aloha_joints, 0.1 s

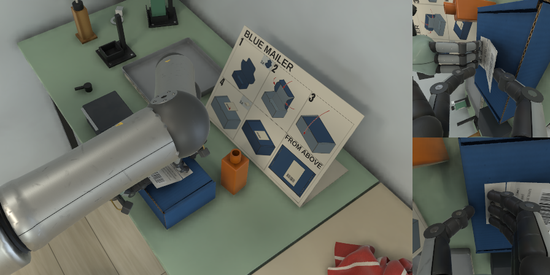R joints 96 10 -123 77 -61 13 -18, 579 -76 99, -1 0 -100, -100 7 1, 20, tips 0 -20 145, 23 18 147, 0 18 147, -23 18 147. L joints -6 -3 -64 107 67 -28 -21, 467 -69 128, 90 -8 -44, -44 4 -90, 25, tips 0 27 145, 23 -101 130, 0 -16 147, -23 -102 130. Torso joints 804. Base. Camera 179 -617 1041, 40 47 -79, 75 -66 0
[-0.097, -0.055, -1.114, 1.874, 1.176, -0.493, -0.365, 0.20, 0.000, 0.027, 0.145, 0.023, -0.101, 0.130, 0.000, -0.016, 0.147, -0.023, -0.102, 0.130, 1.674, 0.178, -2.143, 1.336, -1.057, 0.234, -0.318, 0.16, 0.000, -0.020, 0.145, 0.023, 0.018, 0.147, 0.000, 0.018, 0.147, -0.023, 0.018, 0.147, 0.804, 0.000, 0.000, 0.000]

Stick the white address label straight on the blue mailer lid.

[-0.106, -0.054, -1.121, 1.886, 1.185, -0.491, -0.377, 0.08, 0.000, 0.022, 0.143, 0.023, -0.103, 0.130, 0.000, -0.017, 0.147, -0.023, -0.102, 0.130, 1.661, 0.179, -2.149, 1.338, -1.043, 0.212, -0.312, 0.17, 0.000, -0.020, 0.145, 0.023, 0.020, 0.148, 0.000, 0.019, 0.148, -0.023, 0.018, 0.148, 0.803, 0.000, 0.000, 0.000]
